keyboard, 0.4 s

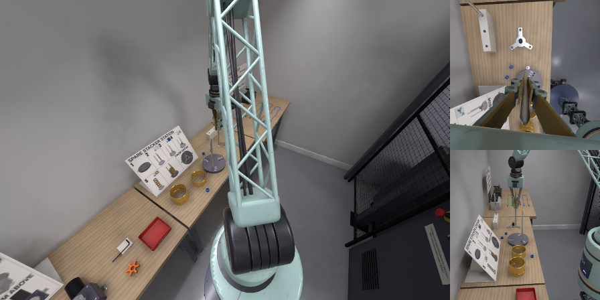R -49 614 859, -1 100 2, 74 2 -67, 11. Camera 908, 0 70 72, 100 0 0

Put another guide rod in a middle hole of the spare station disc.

> d14 f53 s47 q29 x11
